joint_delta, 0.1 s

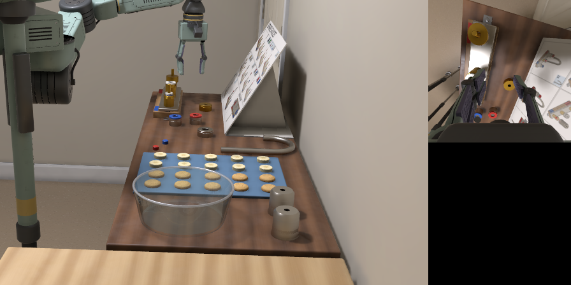R joints -58 108 84 76 74 100 92, 780 175 119, 0 1 -100, 92 -40 0, 56. Torso joints 618. Base. Camera -377 -1419 558, 59 74 -33, 79 -61 5

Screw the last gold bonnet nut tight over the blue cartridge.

R525501526540484464203500
